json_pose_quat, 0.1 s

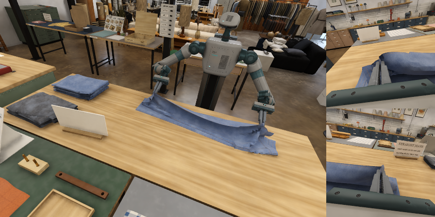R 614 -406 955, 92 0 -38, 0 -100 0, 6. L 647 372 949, 93 0 -38, 0 -100 0, 5. Base. Camera 1602 -24 1617, -76 -23 -61, -35 93 8
{"right": {"position": [0.614, -0.406, 0.955], "rotation": [0.001, 0.832, 0.003, 0.555], "gripper": 0.006}, "left": {"position": [0.647, 0.372, 0.949], "rotation": [0.000, -0.830, 0.001, -0.557], "gripper": 0.005}, "base": [0.000, 0.000, 0.000]}

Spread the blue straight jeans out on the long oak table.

{"right": {"position": [0.641, -0.406, 0.978], "rotation": [-0.001, 0.813, 0.002, 0.582]}, "left": {"position": [0.669, 0.373, 0.973], "rotation": [-0.002, -0.812, 0.000, -0.584], "gripper": 0.000}}
